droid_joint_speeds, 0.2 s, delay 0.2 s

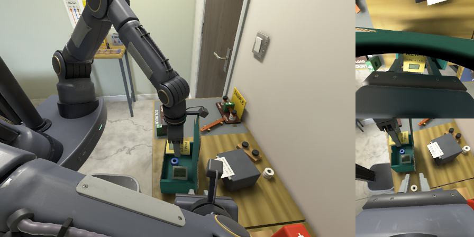R joints 23 48 10 66 14 73 -111, 573 -242 179, 0 67 -74, 100 0 -1, 24. L joints -33 57 -6 80 -19 51 43, 511 -41 124, 7 0 -100, 2 -100 0, 59. Torso joints 576. Base. Camera 527 -431 579, -3 77 -64, 100 6 1

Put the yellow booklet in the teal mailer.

[0.00, 0.00, 0.00, 0.00, 0.00, 0.00, 0.00, 0.78, -0.06, 0.09, 0.01, -0.14, 0.02, 0.07, 0.04, 0.49, 0.000, 0.000, 0.000, 0.00]
